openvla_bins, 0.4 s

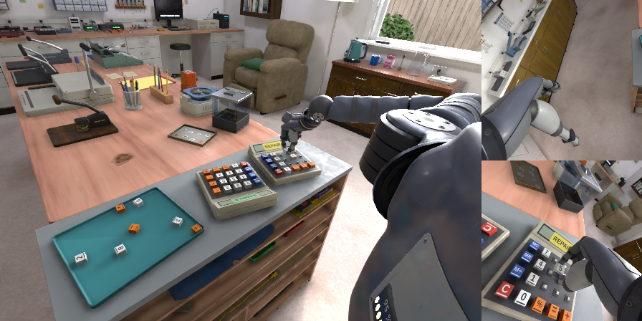R 165 -40 918, -6 83 55, -40 -53 75, 7, tips 15 31 124, 15 62 125, 7 45 63, -10 42 56, -22 42 51. L -271 202 102, -6 83 55, 98 15 -13, 96, tips 15 12 123, 21 -106 124, 4 -106 125, -13 -107 122, -28 -104 102. Base. Camera 534, 6 -83 -55

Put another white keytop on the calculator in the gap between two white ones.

126 137 132 128 128 128 0 128 128 128 128 128 128 128 128 128 128 128 128 128 128 128 128 128 128 128 128 128 255 128 128 128 128 128 128 128 128 128 128 128 128 128 128 128 128 128 128
